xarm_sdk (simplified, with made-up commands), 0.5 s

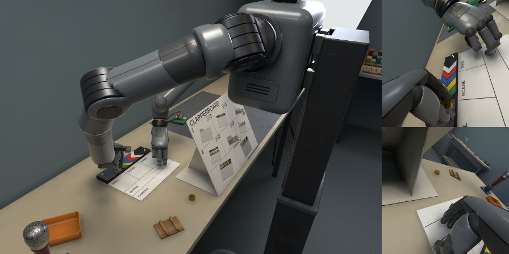R 427 -14 20, 0 0 -100, -50 87 0, 34, tips 17 21 123, 26 72 124, 6 72 124, -13 40 66. L 534 142 35, 0 1 -100, -48 88 1, 15, tips 18 -30 124, 25 -61 125, 6 -62 124, -14 -43 56. Base. Camera -115 779 711, 41 -77 -49, -87 -49 4
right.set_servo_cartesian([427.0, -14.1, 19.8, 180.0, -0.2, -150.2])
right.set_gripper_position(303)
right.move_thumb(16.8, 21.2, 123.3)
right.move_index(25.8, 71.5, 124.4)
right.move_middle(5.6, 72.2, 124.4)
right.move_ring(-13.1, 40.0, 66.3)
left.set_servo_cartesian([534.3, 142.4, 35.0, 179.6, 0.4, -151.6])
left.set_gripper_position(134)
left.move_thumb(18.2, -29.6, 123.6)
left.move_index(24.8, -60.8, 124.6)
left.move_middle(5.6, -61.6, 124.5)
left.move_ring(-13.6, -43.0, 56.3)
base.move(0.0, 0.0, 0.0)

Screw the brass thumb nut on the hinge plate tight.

right.set_servo_cartesian([426.5, -15.7, 14.1, 179.6, -0.3, -150.2])
right.set_gripper_position(312)
right.move_thumb(16.8, 20.4, 124.3)
right.move_index(25.7, 73.3, 124.8)
right.move_middle(5.6, 72.4, 124.5)
right.move_ring(-13.2, 40.0, 66.5)
left.set_servo_cartesian([535.7, 143.8, 34.0, 179.7, -0.3, -202.7])
left.set_gripper_position(5)
left.move_thumb(18.4, -46.4, 118.7)
left.move_index(23.8, -52.0, 121.7)
left.move_middle(5.6, -54.2, 121.7)
left.move_ring(-13.4, -42.3, 56.7)
